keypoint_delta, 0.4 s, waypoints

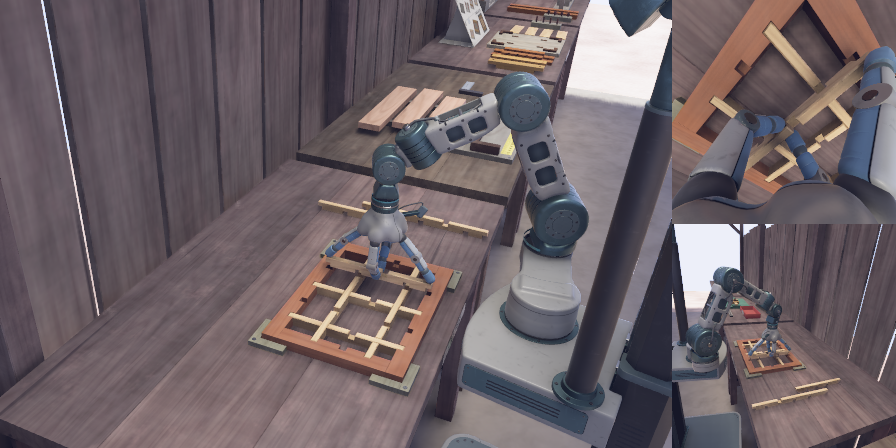R 131 824 1220, -1 100 -2, -38 -2 -92, 8, tips 0 -12 156, 120 0 141, 0 15 157, -120 0 141. Base. Camera 876, 2 50 86, 100 -4 0

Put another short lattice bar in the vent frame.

R500501501497501493503501507t500518488i493500506m500470480r506500505 B500500500
